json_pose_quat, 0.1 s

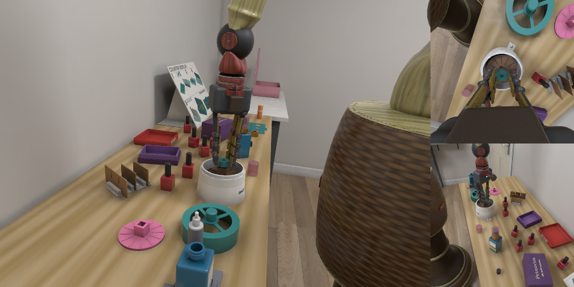R 434 85 109, 1 0 -100, 60 80 1, 27. Base. Camera 94 646 382, 52 -78 -34, -82 -57 7
{"arm": {"position": [0.434, 0.085, 0.109], "rotation": [0.004, 0.318, 0.948, 0.003], "gripper": 0.027}, "base": [0.000, 0.000, 0.000]}

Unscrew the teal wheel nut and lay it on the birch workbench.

{"arm": {"position": [0.433, 0.084, 0.111], "rotation": [0.004, 0.321, 0.947, 0.002], "gripper": 0.037}}
